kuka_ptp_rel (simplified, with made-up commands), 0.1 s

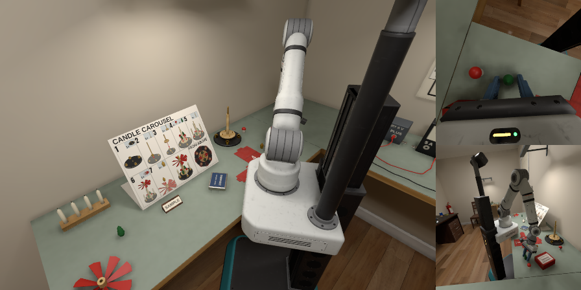R joints 93 39 128 -55 27 151, -46 -382 18, -37 8 -93, 21 98 0, 38. Torso joints 519. Base. Camera 156 649 725, 15 -80 -58, -98 -18 -1

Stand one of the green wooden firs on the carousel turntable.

GRIP(0.0)
